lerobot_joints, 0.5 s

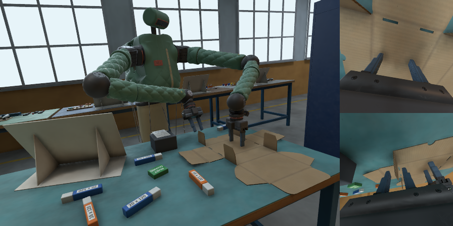R joints 71 39 -106 127 26 -88 109, 612 -91 880, 56 -10 -82, 18 98 0, 32. L joints 76 26 -104 90 77 -70 -33, 776 24 818, 0 0 -100, 98 -19 0, 70. Torso joints 788. Base. Camera 1352 -713 1203, -83 51 -22, 54 84 -10
{"right_j1.pos": 70.8, "right_j2.pos": 38.8, "right_j3.pos": -106.4, "right_j4.pos": 127.2, "right_j5.pos": 26.3, "right_j6.pos": -87.9, "right_j7.pos": 109.1, "right_grip.pos": 29, "left_j1.pos": 76.3, "left_j2.pos": 25.7, "left_j3.pos": -104.0, "left_j4.pos": 89.7, "left_j5.pos": 76.7, "left_j6.pos": -70.2, "left_j7.pos": -33.2, "left_grip.pos": 64, "t1.pos": 788.2, "forward.pos": 0.0, "left.pos": 0.0, "turn_left.pos": 0.0}

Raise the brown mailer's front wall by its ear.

{"right_j1.pos": 70.3, "right_j2.pos": 38.3, "right_j3.pos": -107.3, "right_j4.pos": 124.2, "right_j5.pos": 25.3, "right_j6.pos": -85.4, "right_j7.pos": 109.1, "right_grip.pos": 32, "left_j1.pos": 76.0, "left_j2.pos": 25.3, "left_j3.pos": -104.9, "left_j4.pos": 88.9, "left_j5.pos": 76.5, "left_j6.pos": -69.1, "left_j7.pos": -33.3, "left_grip.pos": 64, "t1.pos": 788.1, "forward.pos": 0.1, "left.pos": 0.1, "turn_left.pos": 0.0}
